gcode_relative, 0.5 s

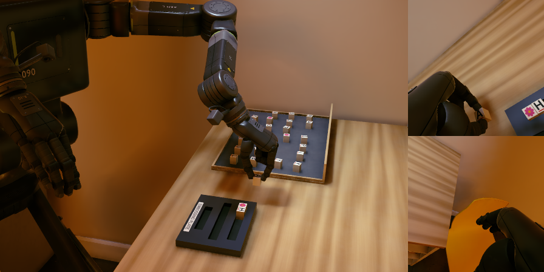R 413 -251 244, 0 0 -100, 100 0 0, 96, tips 15 -12 123, 21 106 124, 4 106 125, -13 107 122, -28 104 102. L 539 219 76, 0 0 -100, -93 -36 0, 5, tips 15 -31 124, 16 -58 125, 7 -45 63, -10 -43 56, -22 -42 51. Base. Camera 1027 -663 619, -54 74 -41, 81 59 0

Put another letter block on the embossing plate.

T1 G91 G1 X0.1 Y-1.0 Z-0.3
T2 G91 G1 X15.5 Y-89.5 Z-12.4 A3.2 B-8.8 C-0.6 S0.0
